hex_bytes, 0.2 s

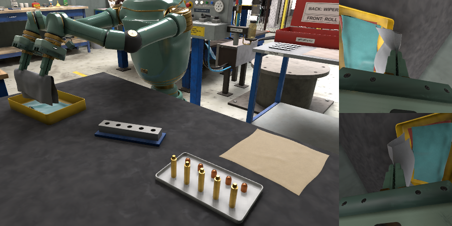R -620 299 1056, -26 86 -44, 47 51 72, 2. L -494 298 972, -27 86 -44, -47 -52 -72, 2. Base. Camera 486, 0 44 90, 100 0 0

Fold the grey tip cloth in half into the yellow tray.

8077828E983D8097FDFB180487D8E57C68027FBFB3800800800
